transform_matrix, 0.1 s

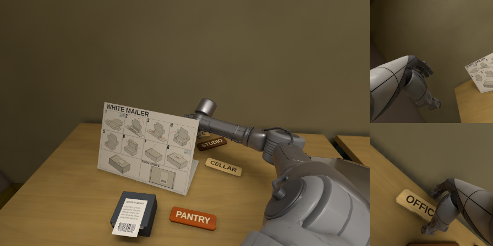R 656 -633 35, 0 0 -100, 79 -62 0, 86, tips 10 0 133, 26 102 135, 7 103 135, -11 44 72. L 522 330 467, 52 -45 -73, -56 47 -69, 75, tips 11 -6 134, 25 -96 135, 7 -96 135, -11 -97 131. Base. Head -42 36. Camera 119 -59 654, 60 -54 -59, -67 -74 0
right matrix: 0.617 0.787 0.001 0.656 0.787 -0.617 0.003 -0.633 0.003 -0.001 -1.000 0.035; gripper: 0.086; thumb: 0.010 0.000 0.133; index: 0.026 0.102 0.135; middle: 0.007 0.103 0.135; ring: -0.011 0.044 0.072
left matrix: -0.645 -0.556 0.524 0.522 -0.764 0.466 -0.446 0.330 0.004 -0.688 -0.726 0.467; gripper: 0.075; thumb: 0.011 -0.006 0.134; index: 0.025 -0.096 0.135; middle: 0.007 -0.096 0.135; ring: -0.011 -0.097 0.131
base: 0.000 0.000 0.000
head: -0.732 0.627

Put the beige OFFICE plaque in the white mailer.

right matrix: 0.617 0.787 0.002 0.655 0.787 -0.617 0.002 -0.634 0.003 0.000 -1.000 0.021; gripper: 0.069; thumb: 0.012 0.010 0.133; index: 0.026 0.092 0.135; middle: 0.007 0.093 0.135
left matrix: -0.645 -0.556 0.524 0.522 -0.764 0.467 -0.445 0.329 0.003 -0.687 -0.726 0.467; index: 0.025 -0.097 0.135; middle: 0.007 -0.097 0.135
